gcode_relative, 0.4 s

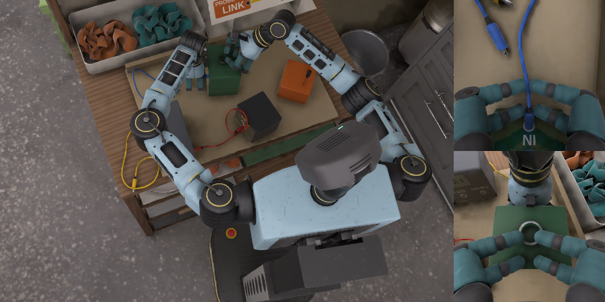R 558 124 1030, 3 63 -78, 100 -4 1, 11, tips 18 -14 109, 19 14 109, -19 13 109, -19 -14 108. L 565 232 908, 0 0 -100, 100 -4 0, 0, tips 19 6 111, 19 -9 111, -19 -13 109, -19 13 109. Base. Camera -154 327 2285, 31 -11 -94, -16 -99 7

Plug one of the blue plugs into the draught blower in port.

T1 G91 G1 X0.1 Y0.4 Z-0.1 A0.0 B0.0 C0.0 S11.6
T1 M100 (middle) 0.0 1.9 0.8
T1 M100 (ring) 0.0 0.0 1.0
T2 G91 G1 X-0.2 Y-7.6 Z-0.5 A0.0 B0.0 C0.0 S0.1
T2 M100 (thumb) 0.0 -8.8 -10.7
T2 M100 (index) 0.0 15.3 -18.3
T2 M100 (middle) 0.0 20.3 -17.3
T2 M100 (ring) 0.0 -20.8 -17.3
